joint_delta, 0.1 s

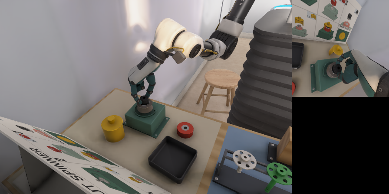R joints 20 11 95 -8 -83 29, 526 -347 116, -1 -1 -100, 85 -52 0, 8, tips 7 31 123, 28 62 125, 7 45 63, -10 42 56, -22 41 51. Torso joints 398. Base. Camera 861 -9 486, -57 -55 -61, -65 76 -8

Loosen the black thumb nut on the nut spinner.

R481592534755538261492t514514497i490485494m500500499r500501499l500501499 B500500500
